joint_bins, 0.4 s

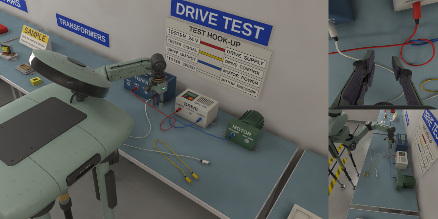R joints -63 106 75 102 -107 -98 -29, 708 75 96, 5 -1 -100, -23 -97 -1, 34. Torso joints 581. Base. Camera -371 -671 1053, 67 44 -60, 58 -81 5

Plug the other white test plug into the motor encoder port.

158 130 120 157 119 132 128 71 128 128 128 128
